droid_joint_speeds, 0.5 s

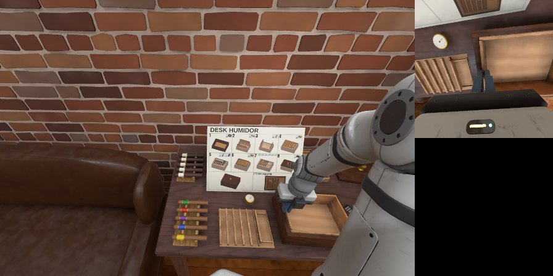R joints 2 14 135 2 31 -16, 412 -10 90, -1 2 -100, 22 -98 -2, 5. Torso joints 445. Base. Camera 6 175 707, 74 22 -64, 29 -96 0

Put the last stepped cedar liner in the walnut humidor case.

[-0.01, 0.01, 0.01, -0.03, -0.02, 0.03, 0.82, 0.000, 0.000, 0.000, 0.000]
